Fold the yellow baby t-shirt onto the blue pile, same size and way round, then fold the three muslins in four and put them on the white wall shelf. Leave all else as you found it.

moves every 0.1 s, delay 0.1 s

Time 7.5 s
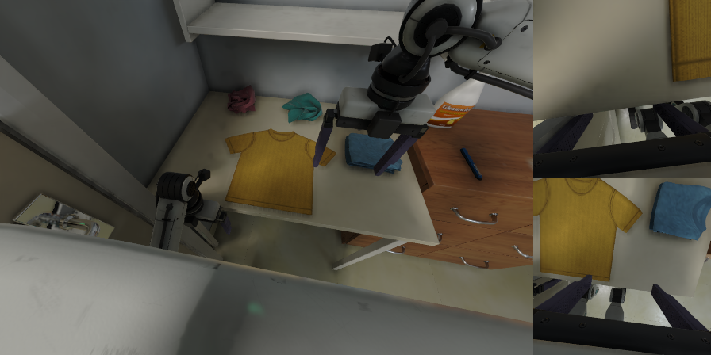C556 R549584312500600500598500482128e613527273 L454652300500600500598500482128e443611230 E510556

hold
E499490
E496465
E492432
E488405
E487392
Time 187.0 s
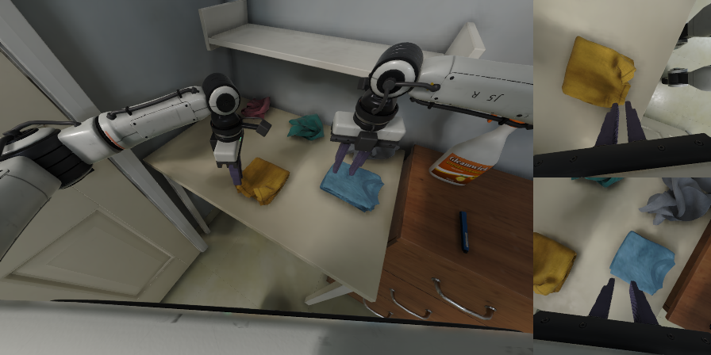C552 R557596331506599509597497475032e614528280 L481611333500600500498500400014e415552299 E503552

R501500504500508501500 L506510503500488500500e505502501
R501500505500509501500 L505512503500488500500
R502500506500510501500 L505513503500487500500
R501500506500511502500 L506515502500486500497
R501500505500511502500 L506513501501485500500
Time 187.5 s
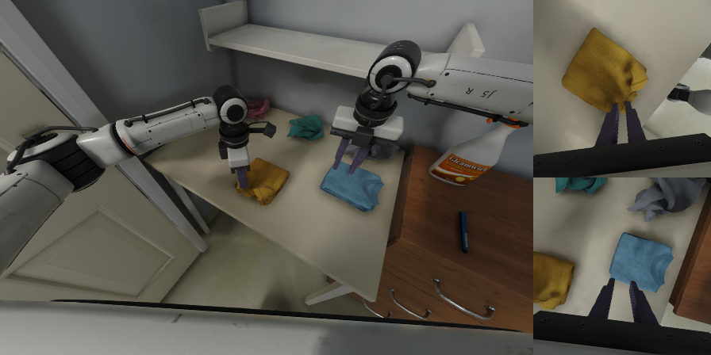C552 R558597333505600508591498458032e613528281 L485618335499600499522499403014e418555300 E503552

R502500505500511501500 L506510498501486500500
R502500504500512501500 L509505494500492500500
R501500504500514501500 L513502491500497500500
R502500503500515502500 L517501489
R502500503500515502500 L519501486
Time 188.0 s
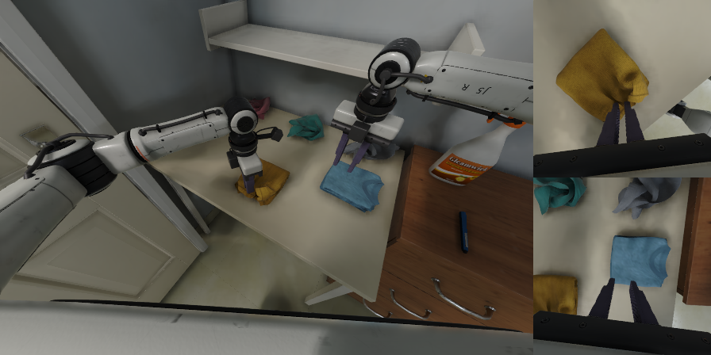C552 R559597336504600506578501437032e612529281 L490622332499600500539500408011e422559300 E503552

R502500503500516501500 L518500486
R501500503500516501500 L518500486
R501500502499515502500 L518501486
R501500501499516502500 L519501485
R500500500499516501500 L518500485
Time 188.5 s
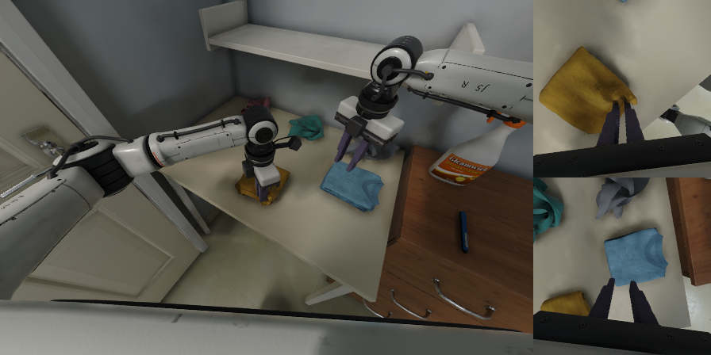C552 R560597337502600504555502417032e612529282 L500622324499600500539500408011e429560301 E503552

R500500500499516501500 L517498486500500499504
R499500501500515503500 L511493490
R498500501500513504500e503497497 L504486494500500500507
R497500502500512504500 L501479496e500488504
R496500503500511504500 L499476497
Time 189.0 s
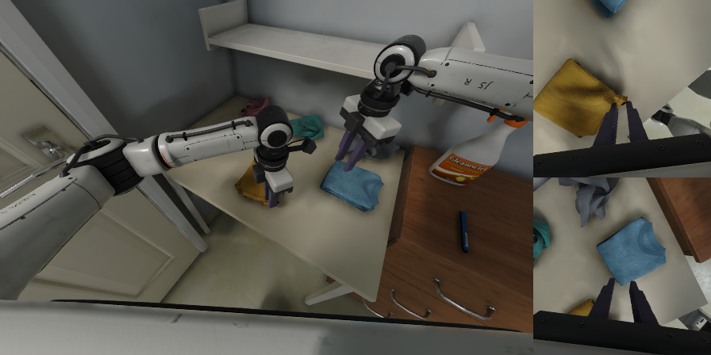C552 R559597337499600503531503405032e612529281 L506618319500600500539500408018e434560302 E503552

R495500503500510504500 L498479498
R494500503501510504500 L498486499501500499504
R494500504501509503500 L496489500503500498500
R493501504500508502500 L493491502503500498500
R492501504500507502500 L492492504503500498500
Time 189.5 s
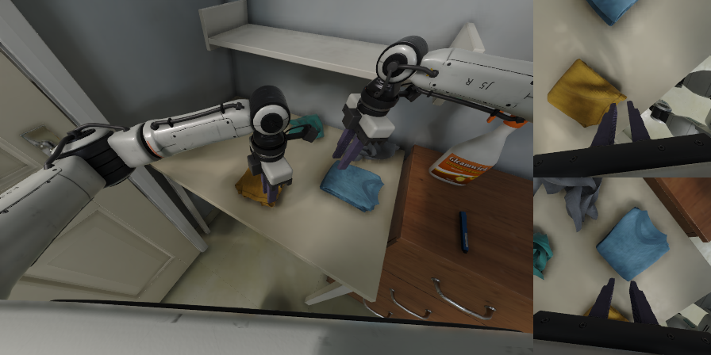C552 R556597340492600504510505401032e612529281 L505608318502600504539503408022e431556303 E503552

R492502504500507502500 L490493505503500498500
R492502504500507502500 L489494505502500498500
R491502504500506502503 L487494506502500498504
R491502504501506502500 L486495507503500499500
R491502504501506502500 L485496508503500499505
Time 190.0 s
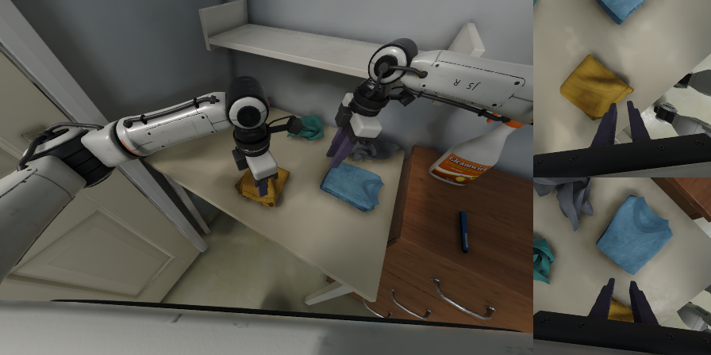C552 R551598342489599505496505400032e610530283 L498604321506599509539506408022e423554302 E503552

R490502504500506502500 L485496508502500499500
R490502505500506502500 L484497509502500499500
R491503505500505501500 L484498509502500498500
R491503504500505501500 L484498509502500498500
R490502504501505502500 L483498509502500499500
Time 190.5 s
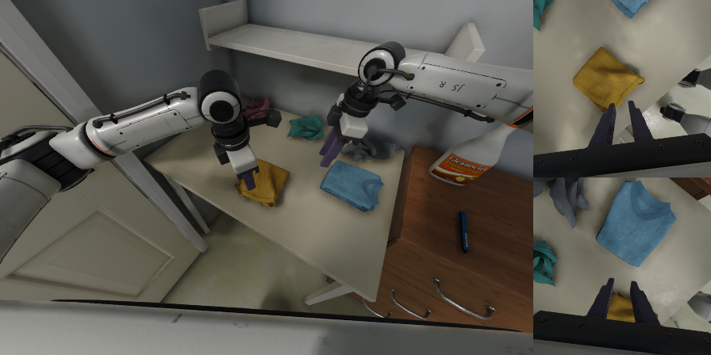C552 R546599344487599507486505401035e607531285 L491603325508599513539509408027e414554299 E503552

R490502505501505502500 L483498509502500499503
R490503505500505501500 L483499509503500499500
R490502504500505501500 L483499509
R494501502 L489500506501500499500
L497500502
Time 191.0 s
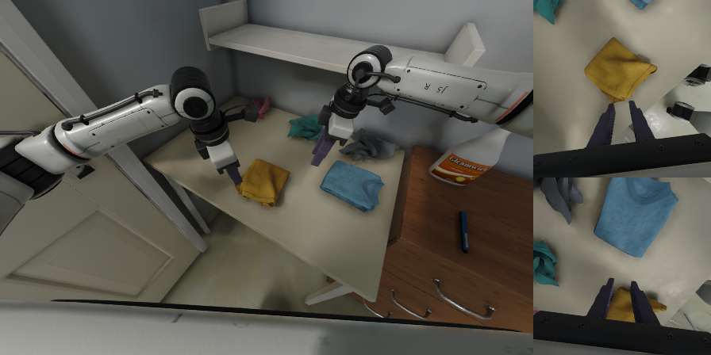C552 R541600347485599509476505403035e604532287 L481602331511598517539512409030e405553295 E503552

hold
hold
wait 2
R489502504500503501500 L492498504501497499500
R477505508500506502500 L483497509502494497503
R469508510499508502500 L477497513503493496500
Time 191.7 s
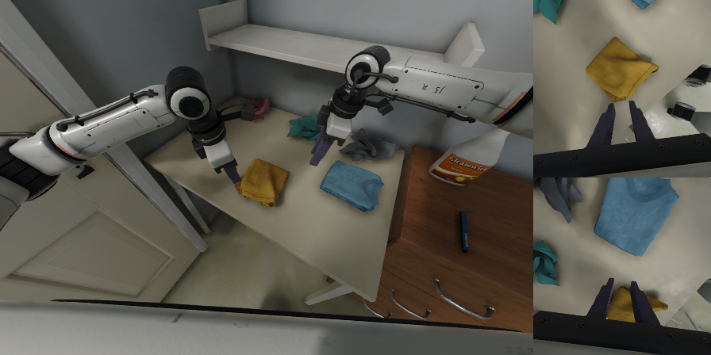C552 R538601347485598509474505404035e602533288 L479601332511598518541512410030e403553293 E503552

R466511511499510502500 L475496516503492496500
R464514512500510502500 L473495519503490495500e478495484
R464517512500509502500 L471496520503489494500
R466519511499507502500 L472496521503489494500
R469520510499505501500 L475497521502490495500
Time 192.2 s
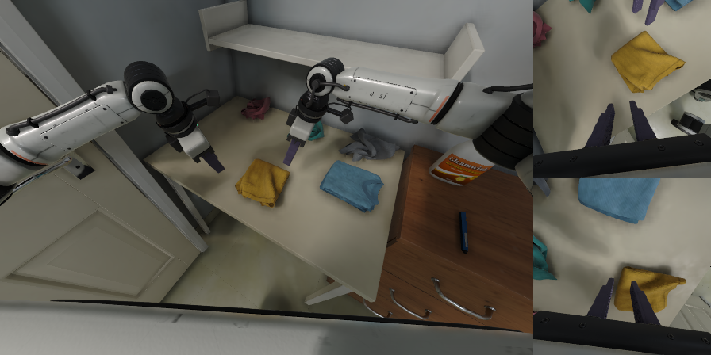C552 R520608354483598510457502410035e586537296 L465599341516595526557512419033e391552285 E503552

R474519508500504501500 L479498519502492496500
R480517506500503501500 L483498516502493496500
R489510503 L490499510
hold
hold
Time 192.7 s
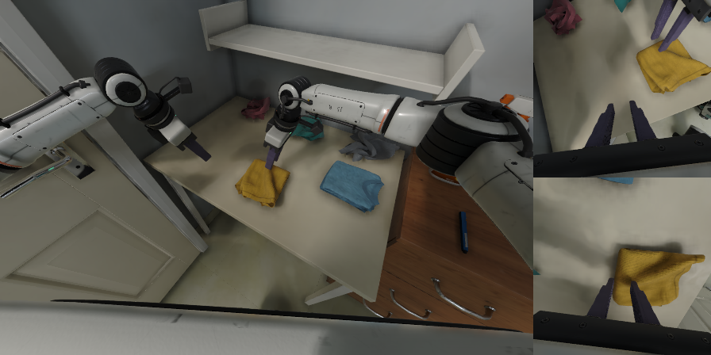C552 R507617357482598509451499413035e573542299 L454598350520593531569510428033e386552280 E503552

hold
R500503501 L500500500500499500500
R500506501
R500509500 L500500500500500500500
R499510499
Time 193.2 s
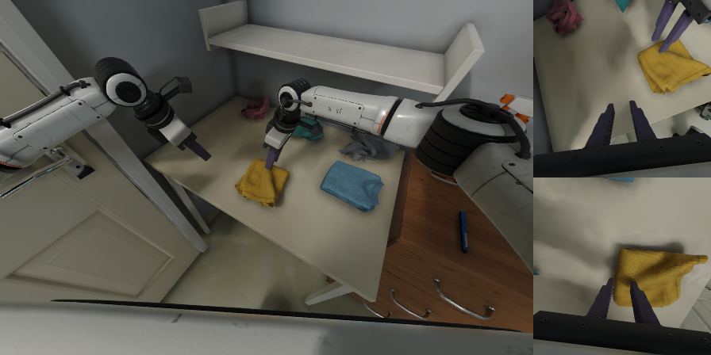C552 R507618358482598510451500413035e573543298 L454598350519593532569510429033e386552280 E503552

R499511499
R500510500
R500509500
R500508500501500500497
hold
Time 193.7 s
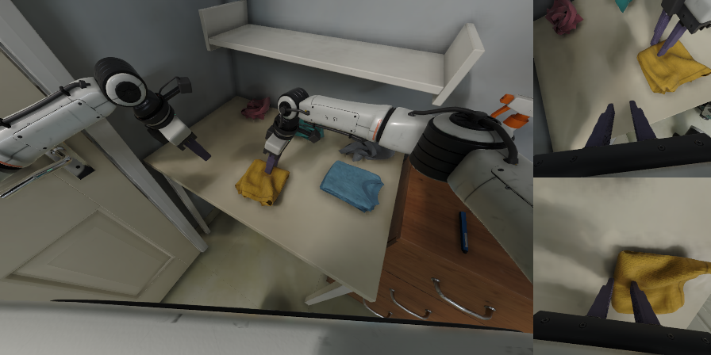C552 R507624357482598510452500413035e572546298 L454598350520593532569510429033e386552280 E503552

R500502500
R500501500500500500508
L500500500
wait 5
R500502500
R500503500
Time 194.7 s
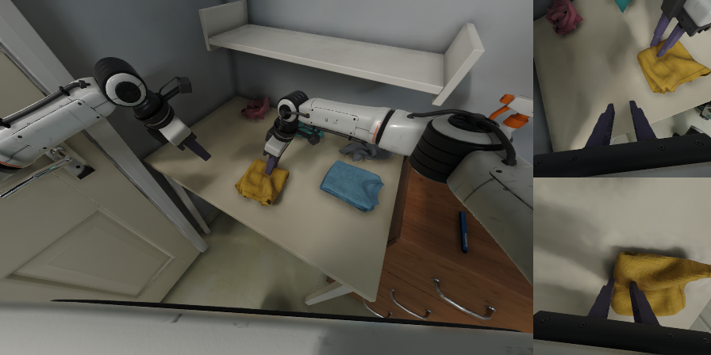C552 R507625357481598511452500413033e572546298 L454598350520593532569510429033e386552280 E503552

R499504500
R499505500
hold
hold
R500505500500500499494
hold
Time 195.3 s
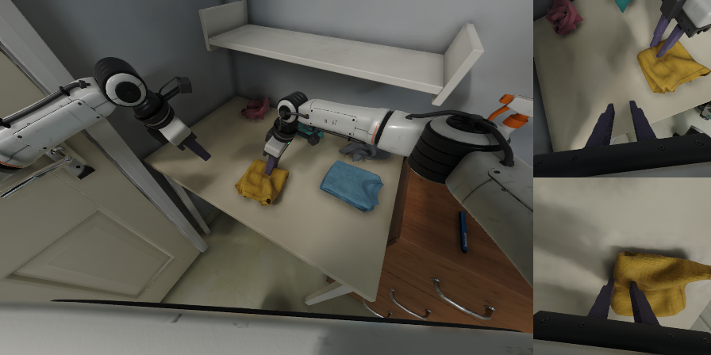C552 R507625358481598511452500413033e572547298 L454598350520593532569510429033e386552280 E503552

hold
hold
R499505500
R500505501
R500505501500500500495
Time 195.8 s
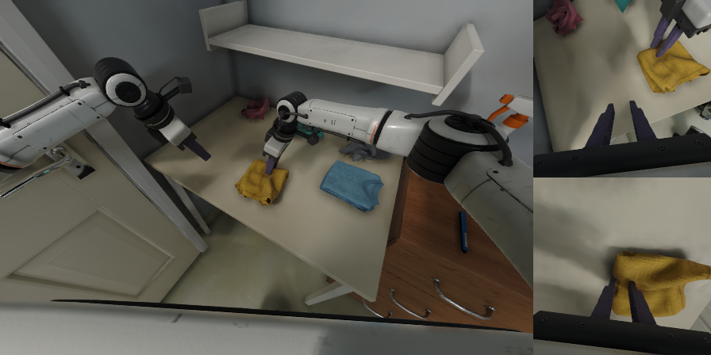C552 R507625357482598510452500412028e571547298 L454598350520593532569510429033e386552280 E503552

hold
R501505501
hold
R501505501501501500495
hold
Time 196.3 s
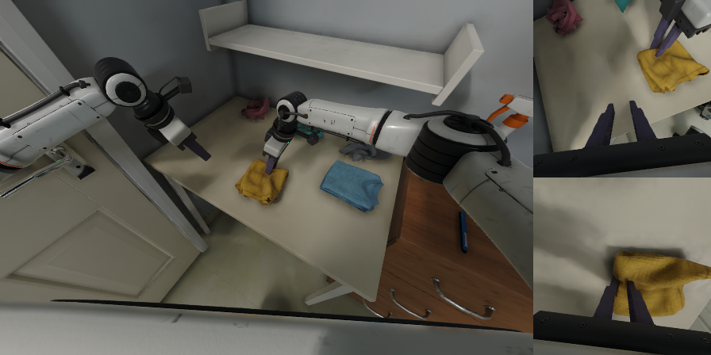C552 R506625358482598510452500412023e571547298 L454598350520593532569510429033e386552280 E503552

R501505501500500499500
hold
R501505501501500499495
hold
hold
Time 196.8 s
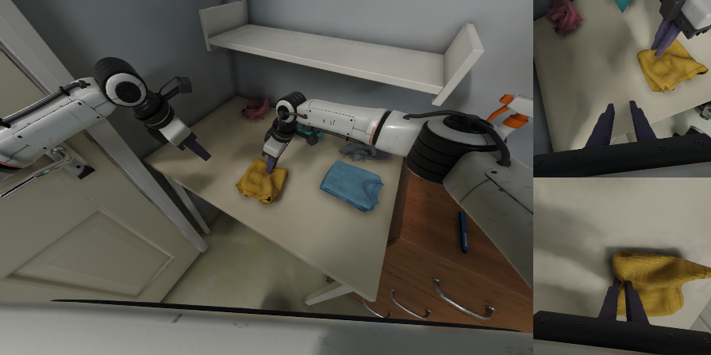C552 R506625357482598510452500412014e571547299 L454598350520593532569510429033e386552280 E503552

R502506502
R502506502500500500495
hold
R500501501500500500500
hold
hold
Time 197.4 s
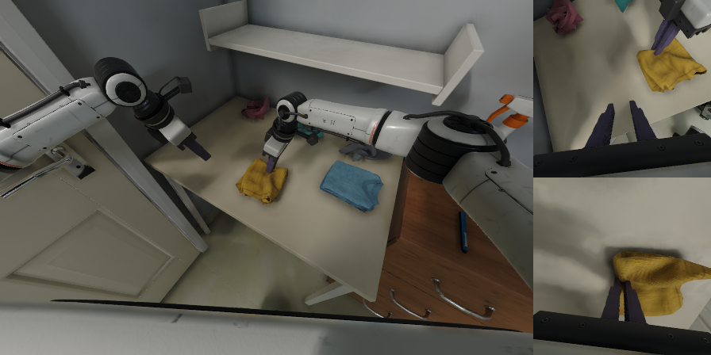C552 R506625358481598510452499412008e571547298 L454598350520593532569510429033e386552280 E503552

hold
R500502500500500500505
R500502500500500500495
R501498500
R501492499
R500487497500500500493
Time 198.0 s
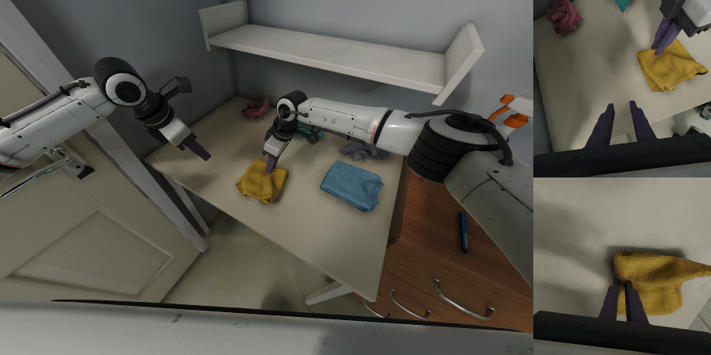C552 R506624357481598510452499412013e571546298 L454598350520593532569510429033e386552280 E503552

R499485497500500499493
R499484496
R499483496500501500500
R500482496
R500480495500502500500
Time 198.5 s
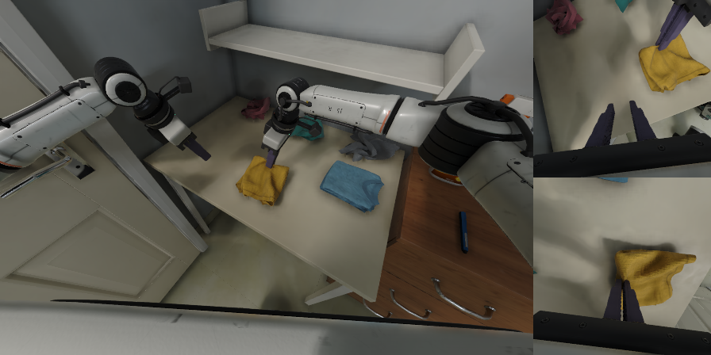C552 R506616355482598510451500413005e573542298 L454598350520593532569510429033e386552280 E503552

R498479494500503500500
R497478493500503500500
R497478492500504500500
R496477492500504500500
R496477492500504500500
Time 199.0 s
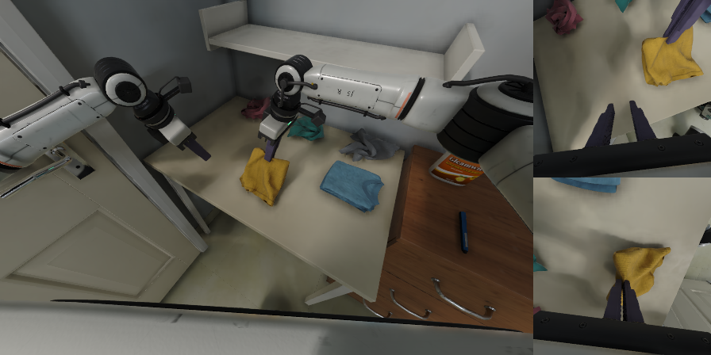C552 R505603351483598512446501416005e576535298 L454598350520593532569510429033e386552280 E503552

R497476493500504500500
R500477494499505500500
R502478496499507500500
R503479497500508500500
R505480497500509500500
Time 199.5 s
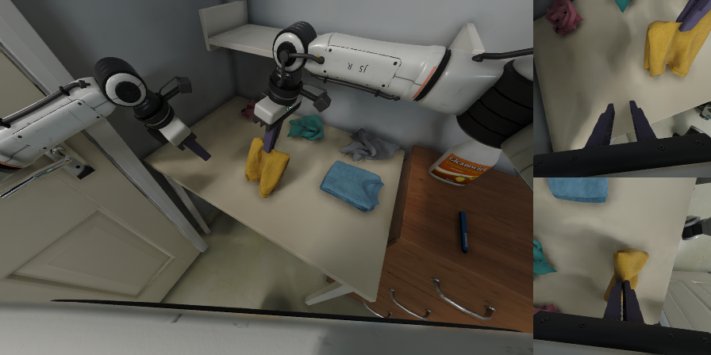C552 R504592348484598513438500421005e578528298 L454598350520593532569510429033e386552280 E503552

R506482496500509500500
R506483496499508500500
R506484497499507500500
R506485496500506499500
R506486496500506499500
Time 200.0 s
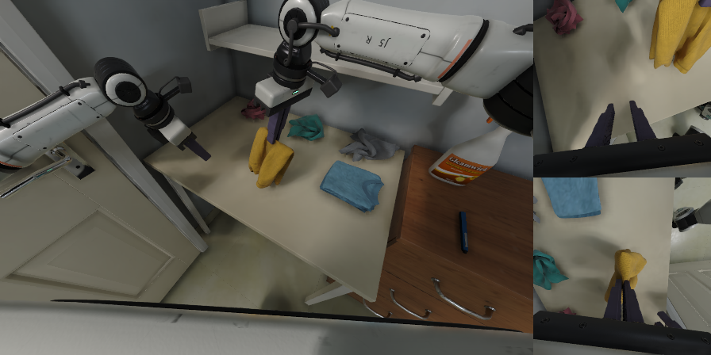C552 R508581346486598515426500433004e580522296 L454598350520593532569510429033e386552280 E503552

R506487497500506500500
R504492498500504500500
R502497499
hold
R500500500
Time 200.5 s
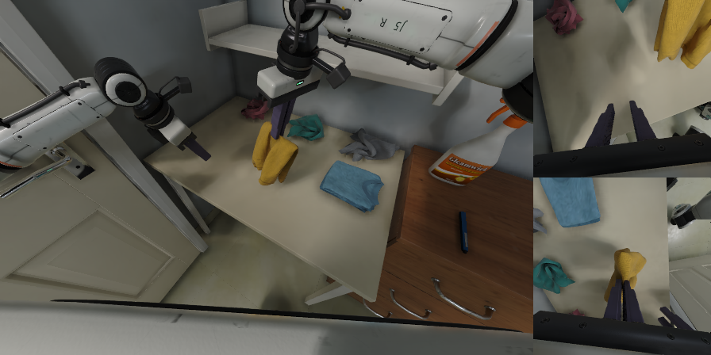C552 R510576345488598517421501438004e582519295 L454598350520593532569510429033e386552280 E503552

hold
hold
hold
hold
hold
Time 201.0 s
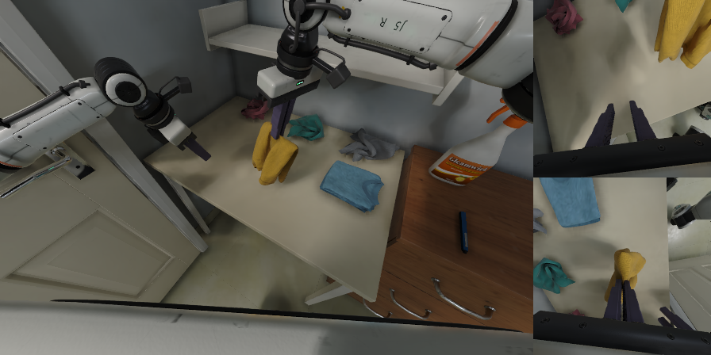C552 R510576345488598517421501438004e582519295 L454598350520593532569510429033e386552280 E503552

hold
hold
hold
R501500500500501500500
R504498500500503500500
R509497500500505500500
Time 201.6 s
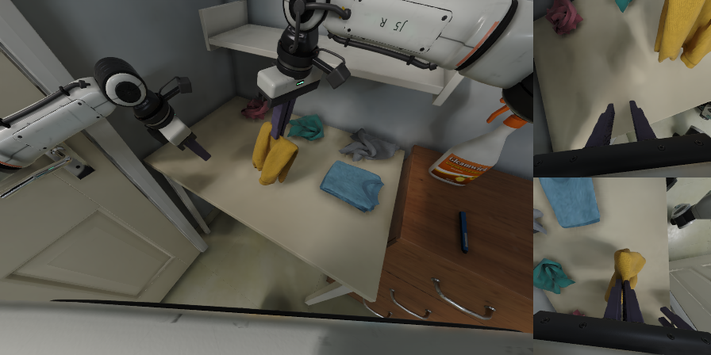C552 R510576345488598517420501439004e582519295 L454598350520593532569510429033e386552280 E503552

R511496499500506500500
R511496499500506500500
R511496500500507500500
R511496500500507500500
R511496499500507500500
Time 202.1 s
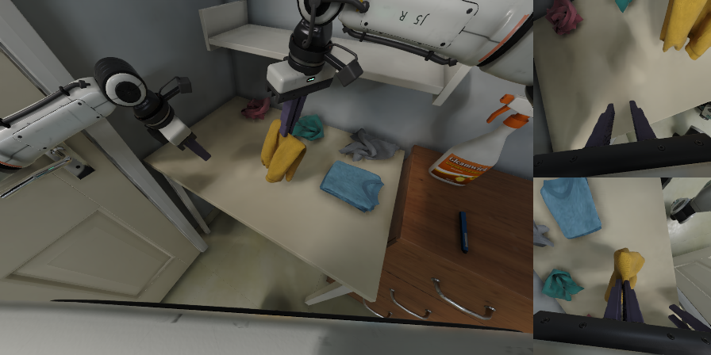C552 R515574345490598518414501448004e586518294 L454598350520593532569510429033e386552280 E503552

R512496499500507500500
R513496499500507500500
R514496499499508500500
R515496499499509500500
R515497498500509500500
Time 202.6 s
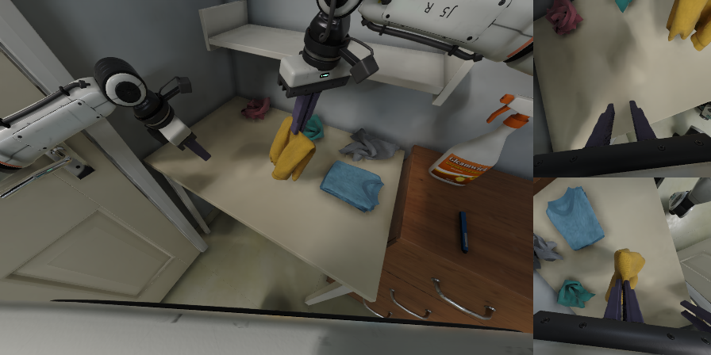C552 R523572344492598519407500463004e591517292 L454598350520593532569510429033e386552280 E503552

R516497498500509500500
R516496498500509500500
R517496498500509500500
R518497497500510500500
R519498497500511500500
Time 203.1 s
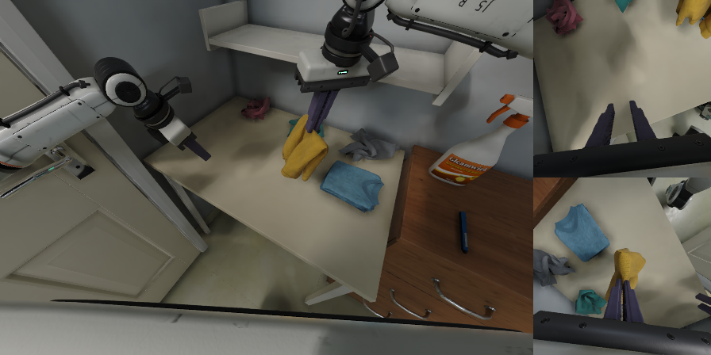C552 R532570343496598520402500480004e597515289 L454598350520593532569510429033e386552280 E503552

R520499497500510499500
R520499497499510498500e509495493
R520499497499511498500e508494493
R520499496500511498500
R522499496500511497500
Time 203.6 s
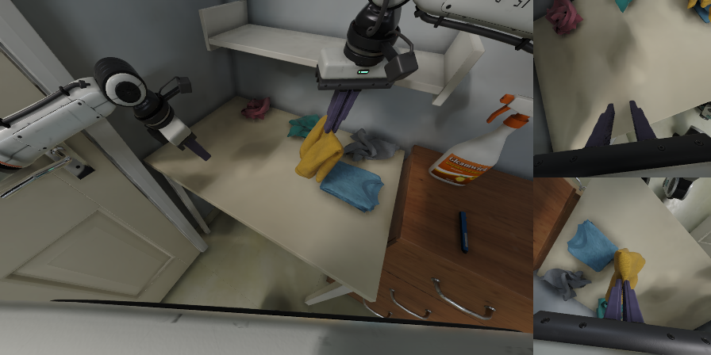C552 R544569341502598520400502501004e603514285 L454598350520593532569510429033e386552280 E503552

R522498496499511497500
R521499495499511497500
R521500495500511497500
R521499495500511498500
R522499495499511498500
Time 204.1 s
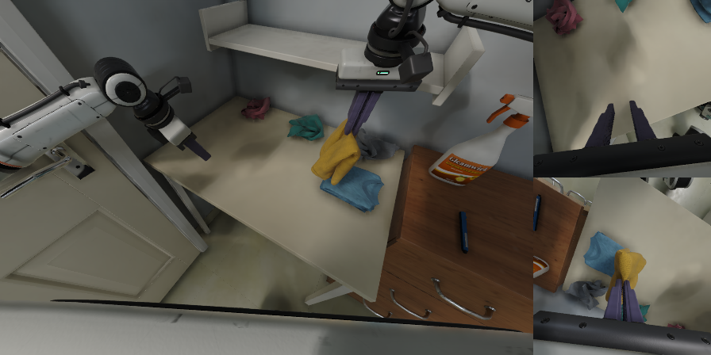C552 R556569339511598519403507522004e607513281 L454598350520593532569510429033e386552280 E503552

R521499495499511497500
R521499495500510497500
R520499494500510498500
R521500494500510498500
R520500494500509497500
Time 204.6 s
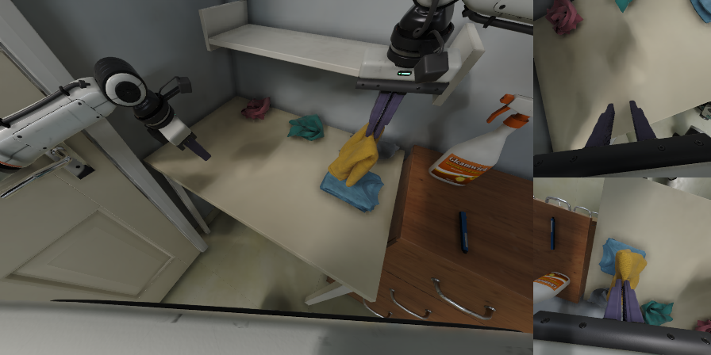C552 R566568336518597515409510539004e612513278 L454598350520593532569510429033e386552280 E503552

R519500494499509498500
R519500494499508498500
R519500494498505496500
R519500493497502494500e502495496
R519501493497500494500e502493495
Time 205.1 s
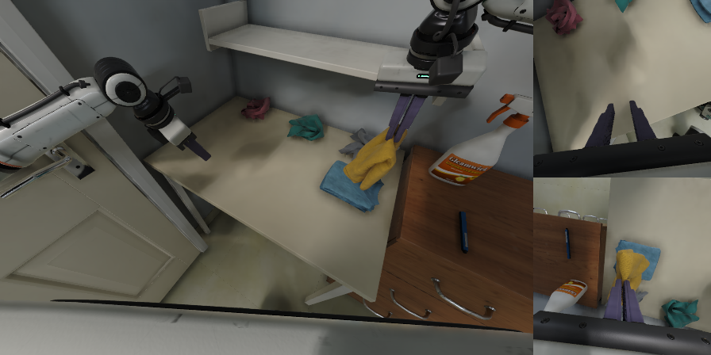C552 R578568332526596510417517552004e615513274 L454598350520593532569510429033e386552280 E503552

R519502493496500494500e502492494
R519503493496500494500e501493495
R518503493497500495500e502494495
R518503493497500495500e502492494
R517503493497500495500e501495496
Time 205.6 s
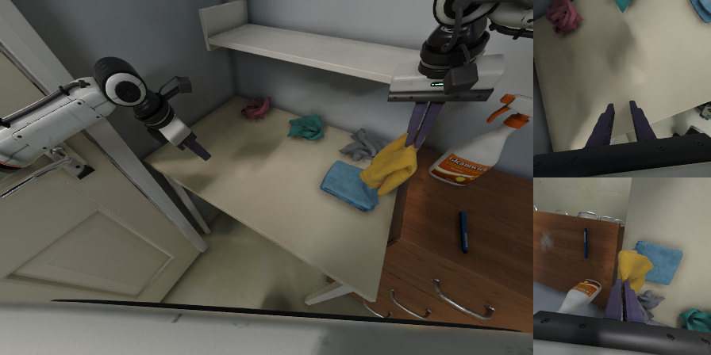C552 R589570328536593504419529551004e617509271 L454598350520593532569510429033e386552280 E503552

R516503494497500495500e502499497
R516503494497500495500
R510502496498500497500
hold
hold
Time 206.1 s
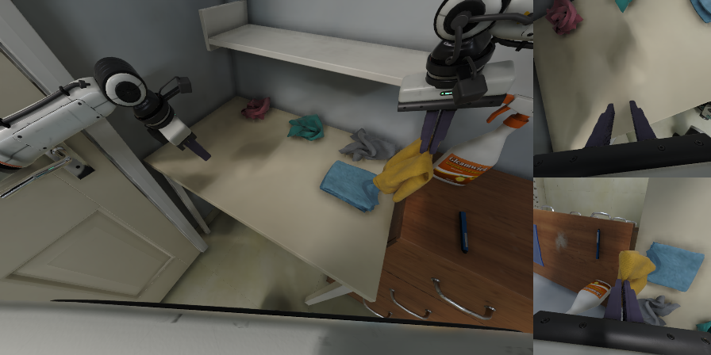C552 R596571325542591500421537549004e618508269 L454598350520593532569510429033e386552280 E503552

hold
hold
hold
hold
hold
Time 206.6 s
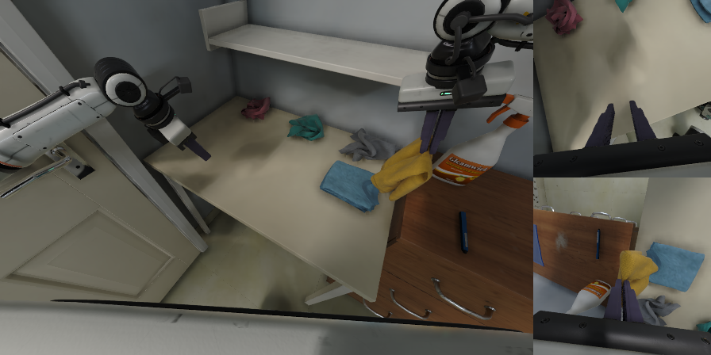C552 R596571325543590500421537549004e618508269 L454598350520593532569510429033e386552280 E503552

hold
hold
hold
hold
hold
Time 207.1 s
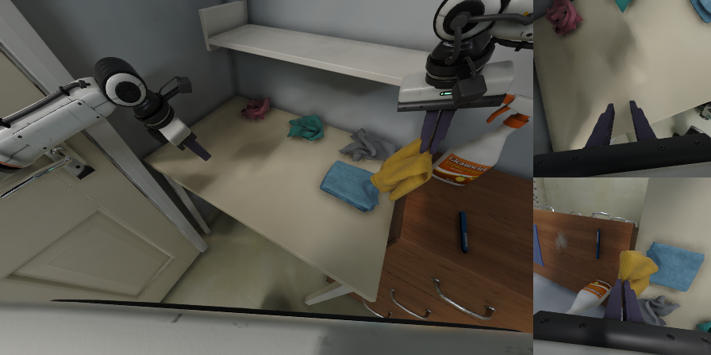C552 R596571325543590500421537549004e618508269 L454598350520593532569510429033e386552280 E503552

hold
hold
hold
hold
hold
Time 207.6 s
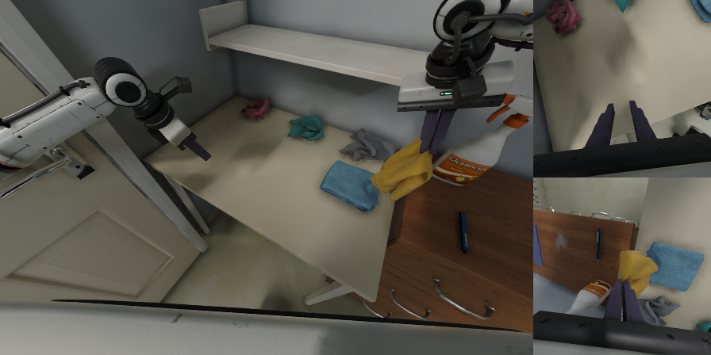C552 R596571325543590500421537549004e618508269 L454598350520593532569510429033e386552280 E503552

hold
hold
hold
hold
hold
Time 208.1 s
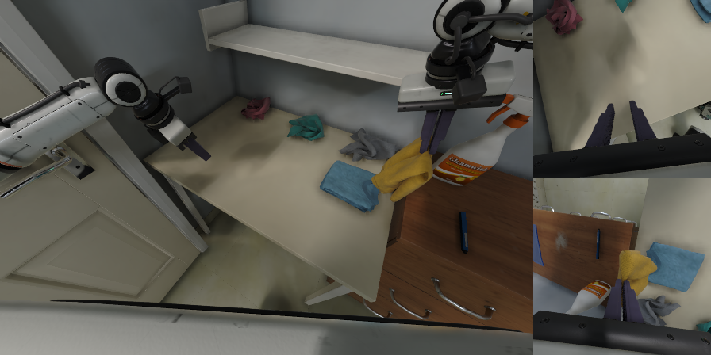C552 R596571325543590500421537549004e618508269 L454598350520593532569510429033e386552280 E503552

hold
R505502497
R510505494500500499500
R512506493499500499500
R510507494499500499500
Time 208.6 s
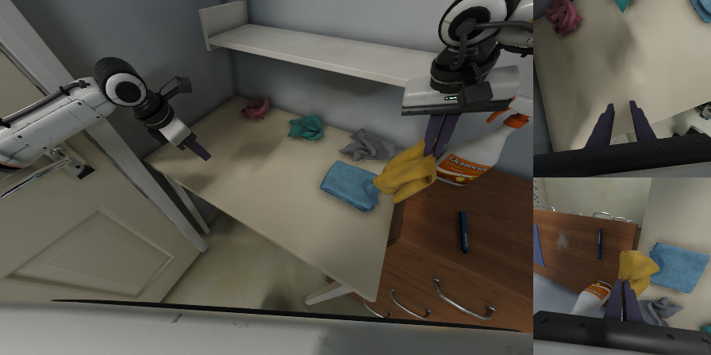C552 R599573323543590499422538549004e619509268 L454598350520593532569510429033e386552280 E503552

R508508495
R506508496499500498500
R504509497
R502510499499500498500
R501512500499500498500
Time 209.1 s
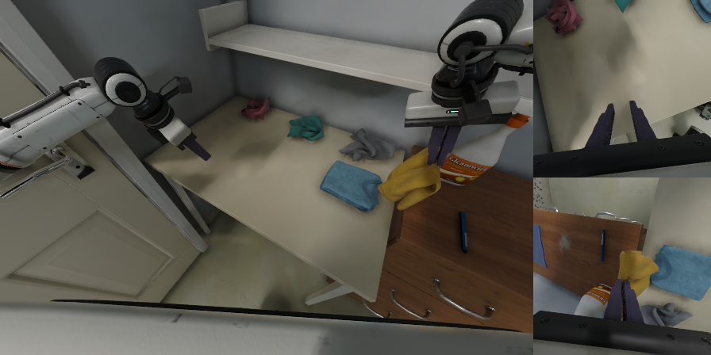C552 R603578321545589498423541549004e622512266 L454598350520593532569510429033e386552280 E503552

R498514501499500498500
R496511502499500498500
R494507504
R490504506
R486503508
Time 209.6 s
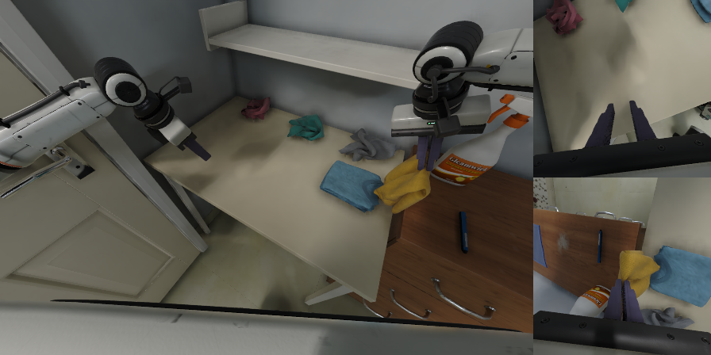C552 R601583323548588496424544548004e619513270 L454598350520593532569510429033e386552280 E503552

R484502510
R483502511
R483503510
R484504510499500499500
R485505510
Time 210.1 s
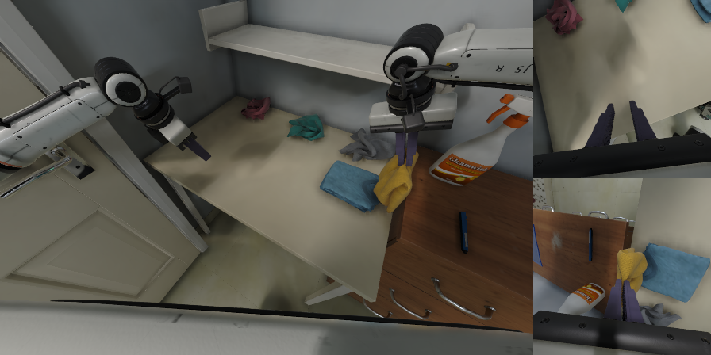C552 R592585328548587496424544548004e612513277 L454598350519593532569510429033e386552280 E503552

R485506510500499499500
R485507509500499498500
R485508509499500498500
R485509509e482502512
R486509509500500499500
